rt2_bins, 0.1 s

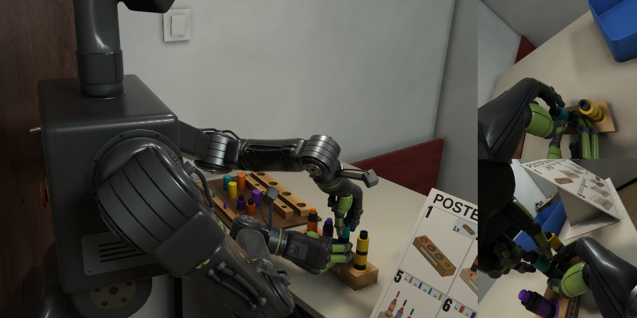R 525 85 822, 94 21 -28, 22 -98 0, 17, tips 15 30 124, 24 62 125, 7 62 125, -10 43 56, -22 41 51. L 529 86 868, 1 0 -100, -88 -47 -1, 20, tips 15 -29 125, 24 -63 126, 6 -66 126, -10 -40 66, -22 -39 59. Base. Camera -63 -747 1405, 35 87 -36, 93 -37 2

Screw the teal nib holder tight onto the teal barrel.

0 128 128 128 128 128 128 249 128 128 128 128 128 128 128 128 128 128 128 128 128 128 128 128 128 128 128 128 128 244 129 123 127 128 130 127 128 131 127 128 128 126 129 128 127 128 128 128
